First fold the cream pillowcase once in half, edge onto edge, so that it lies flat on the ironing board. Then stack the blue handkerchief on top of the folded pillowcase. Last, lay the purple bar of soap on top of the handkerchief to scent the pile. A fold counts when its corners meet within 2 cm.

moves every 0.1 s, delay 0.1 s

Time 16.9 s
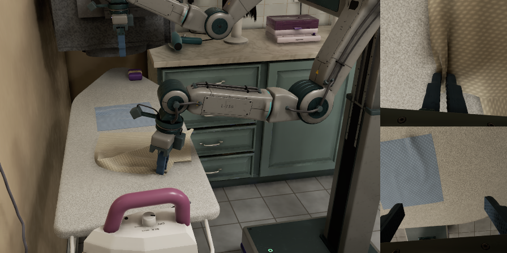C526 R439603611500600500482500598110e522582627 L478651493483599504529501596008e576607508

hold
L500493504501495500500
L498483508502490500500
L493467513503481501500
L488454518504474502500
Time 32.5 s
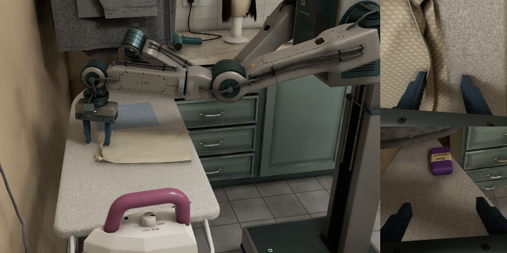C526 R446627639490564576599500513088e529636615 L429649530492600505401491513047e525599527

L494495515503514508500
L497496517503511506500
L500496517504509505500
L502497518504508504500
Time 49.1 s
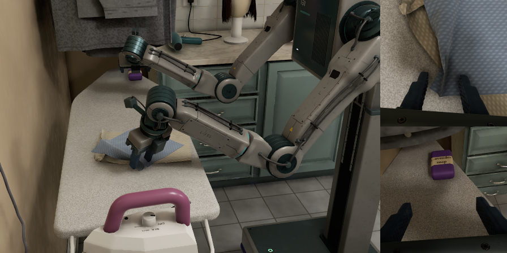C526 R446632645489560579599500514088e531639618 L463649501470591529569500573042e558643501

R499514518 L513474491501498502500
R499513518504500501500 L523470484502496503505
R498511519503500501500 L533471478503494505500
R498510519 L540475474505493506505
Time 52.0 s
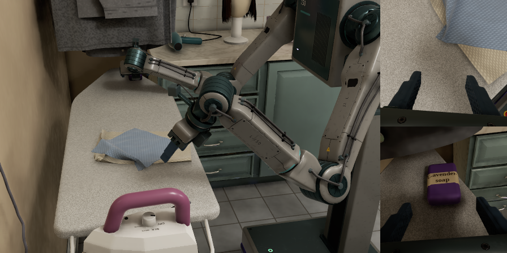C526 R442644667488554583599500514088e533645636 L486633485454583532557500582061e580646473

R497506532
R498504524
R499502515
hold
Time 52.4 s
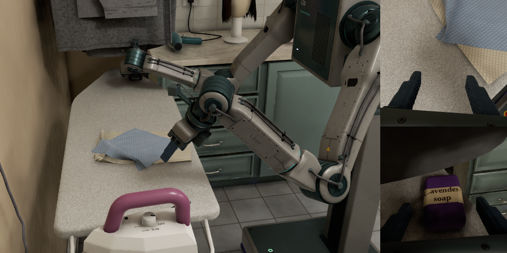C526 R441647678488554583599500514088e533645644 L486633485454583532557500582061e580646473

R500499503
R500498501500500500493
hold
hold
hold
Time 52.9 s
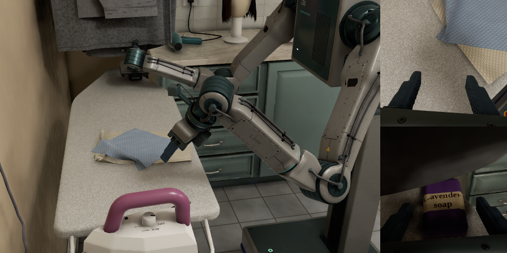C526 R441647680488554583599500514088e533644645 L486633485454583532557500582061e580646473

R501499500500500500493
R501499500500500501493
R501499500500500501493
R501499500500500500493
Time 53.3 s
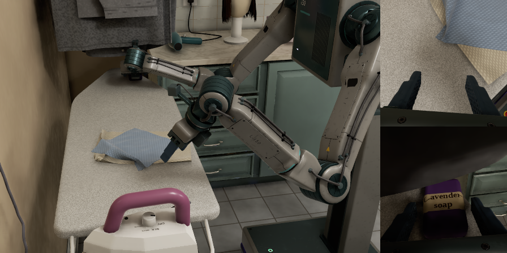C526 R440647680488554583599500514074e533644645 L486633485454583532557500582061e580646473

R501499501500500500493
R501499501500500500493
R501499501500500500493
R501499500500500500493
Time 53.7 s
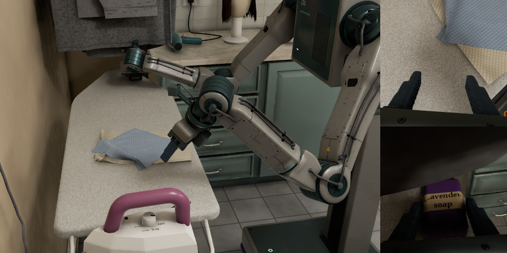C526 R440647680488554583599500514060e533644645 L486633485454583532557500582061e580646473

R501498500500500500493
hold
R501498500500500500493
R501498500500500500504
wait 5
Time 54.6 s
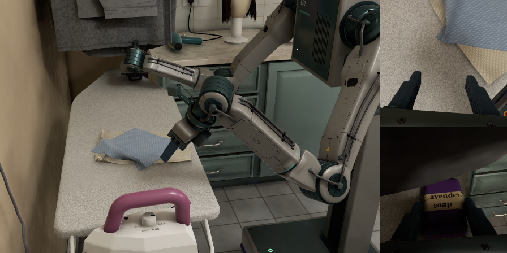C526 R440647680488554583599500514056e533644645 L486633485454583532557500582061e580646473

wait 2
R502494492
R501488481500497500500
R495482462499489500500
R487478447499479500500
R477480440500468500500
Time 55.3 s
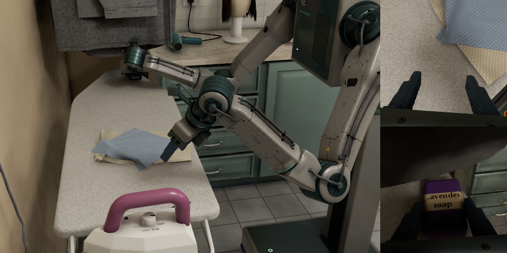C526 R440645675486554583599500517056e533645642 L486633485454583531557500582061e580646473

R471483438500460500500
R469487437501455500500
R470489434500452501500
R474491429500451501500
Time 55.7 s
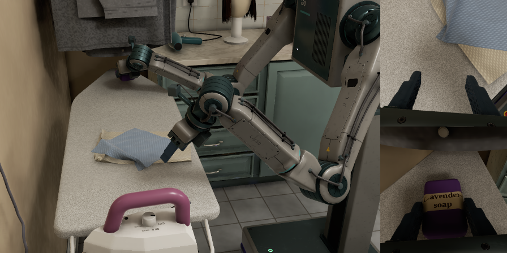C526 R432640657457555572586500552056e537647632 L486633485454583532557500582061e580646473

R479491424500451501500
R484493418500451501500
R489494414500451501500
R496496410500450500500
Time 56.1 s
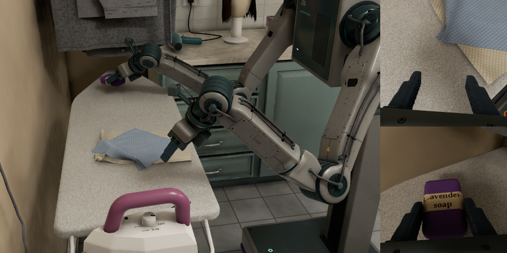C526 R424638634427555541549500587056e543651626 L486633485454583532557500582061e580646473

R503496408500450500500
R511496406500450500500
R518497406500450501500
R522497404499450501500
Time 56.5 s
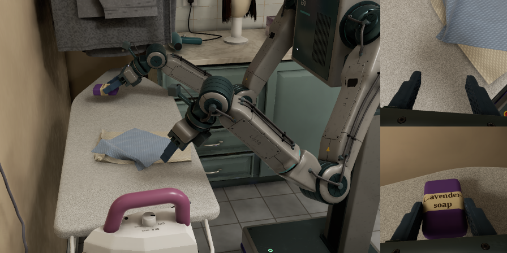C526 R424637606417555500499499600056e546652621 L486633485454583532557500582061e580646473

R524498404499450500500
R528498405499450500500
R533498409500450500500
R540499415499450500500
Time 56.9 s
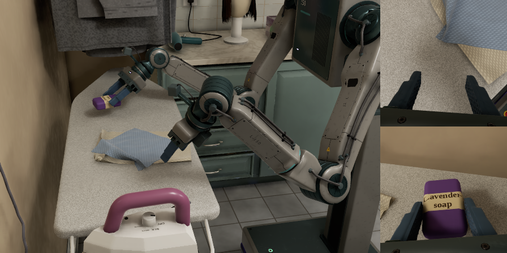C526 R430637577428555458449499586056e547651615 L486633485454583532557500582061e580646473

R545498422499450500500
R545500431499450500500
R541500439500450500500
R538501450500450500500
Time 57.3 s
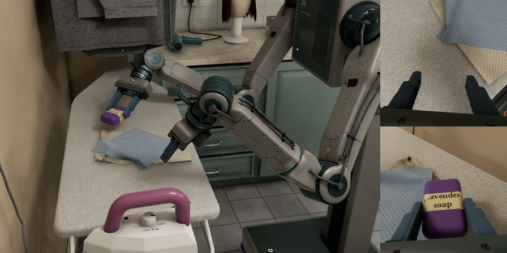C526 R442637551458555428413499550056e544647609 L486633485454583532557500582061e580646473

R537502459500450499500
R536504469500450499500
R534507477499452499500
R528513484499460499500
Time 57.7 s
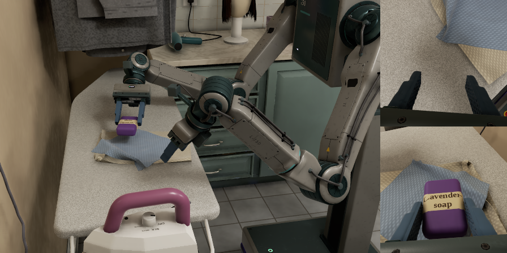C526 R453638536500556417400499500056e535638605 L486633485454583532557500582061e580646473

R520519488499470499500
R512520491499480499500
R507518494500487500500
R504511497500492500500
